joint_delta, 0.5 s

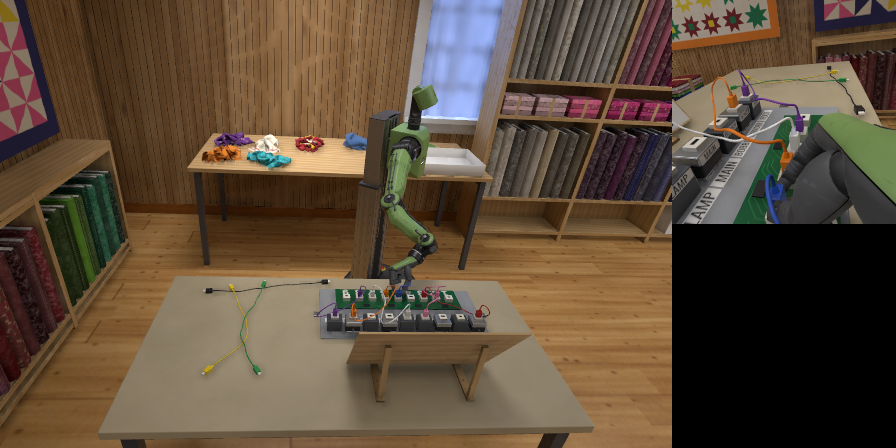R joints 18 61 50 -78 138, 332 -824 889, 26 -61 -75, -88 -47 8, 5, tips 15 32 124, 16 58 126, 7 45 64, -10 42 57. Torso joints 650. Base. Camera 651 -2012 1801, -39 79 -47, 88 47 6

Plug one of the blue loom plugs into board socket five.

R501499498494506512t501493500i500509499m499499510r500497509 B500500500
